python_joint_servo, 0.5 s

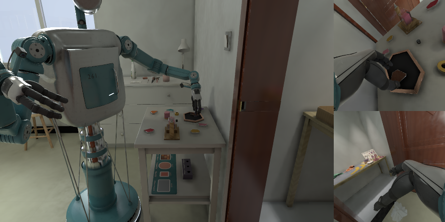R joints 8 23 44 137 58 -87 54, 423 -366 330, 54 66 -53, 80 -60 6, 96, tips 15 -12 123, 21 106 124, 4 106 125. L joints 9 61 -7 75 98 -62 -70, 415 483 42, 0 0 -100, -66 75 0, 51, tips 15 -13 125, 24 -80 125, 7 -80 126. Torso joints 332. Base. Camera 917 -629 485, -51 79 -34, 84 54 -2
right.servo_j([0.139, 0.398, 0.767, 2.398, 1.009, -1.512, 0.935])
right.gripper.move(0.096)
right.move_thumb(0.015, -0.012, 0.123)
right.move_index(0.021, 0.106, 0.124)
right.move_middle(0.004, 0.106, 0.125)
left.servo_j([0.155, 1.061, -0.129, 1.316, 1.703, -1.090, -1.220])
left.gripper.move(0.051)
left.move_thumb(0.015, -0.013, 0.125)
left.move_index(0.024, -0.080, 0.125)
left.move_middle(0.007, -0.080, 0.126)
torso.move(0.332)
base.move(0.000, 0.000, 0.000)

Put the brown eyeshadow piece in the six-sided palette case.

left.servo_j([0.178, 1.030, -0.149, 1.271, 1.694, -1.099, -1.274])
left.move_thumb(0.015, -0.014, 0.124)
left.move_middle(0.007, -0.080, 0.125)
